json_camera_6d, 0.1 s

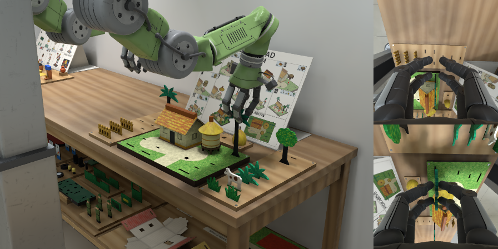R 141 -27 1208, -16 87 46, -69 23 -68, 8, tips 18 -11 146, 18 13 147, -18 12 146, -18 -11 146. L -165 -192 1488, 0 94 35, 72 -24 65, 12, tips 18 14 147, 18 -14 147, -18 -14 147, -18 14 147. Base. Camera 535, 0 -93 -35
{"right": {"position": [0.141, -0.027, 1.208], "rotation": [0.701, 0.432, -0.567, -0.694, 0.232, -0.682], "gripper": 0.008, "thumb": [0.018, -0.011, 0.146], "index": [0.018, 0.013, 0.147], "middle": [-0.018, 0.012, 0.146], "ring": [-0.018, -0.011, 0.146]}, "left": {"position": [-0.165, -0.192, 1.488], "rotation": [-0.689, -0.255, 0.678, 0.725, -0.240, 0.646], "gripper": 0.012, "thumb": [0.018, 0.014, 0.147], "index": [0.018, -0.014, 0.147], "middle": [-0.018, -0.014, 0.147], "ring": [-0.018, 0.014, 0.147]}, "base": [0.000, 0.000, 0.000]}

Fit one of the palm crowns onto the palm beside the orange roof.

{"right": {"position": [0.141, -0.027, 1.208], "rotation": [0.701, 0.432, -0.567, -0.694, 0.232, -0.682], "gripper": 0.014, "thumb": [0.018, -0.015, 0.147], "index": [0.018, 0.015, 0.147], "middle": [-0.018, 0.015, 0.146], "ring": [-0.018, -0.014, 0.147]}, "left": {"position": [-0.165, -0.192, 1.488], "rotation": [-0.689, -0.255, 0.678, 0.725, -0.241, 0.645], "gripper": 0.012, "thumb": [0.018, 0.013, 0.146], "index": [0.018, -0.014, 0.147], "middle": [-0.018, -0.014, 0.146], "ring": [-0.018, 0.014, 0.147]}, "base": [0.000, 0.000, 0.000]}
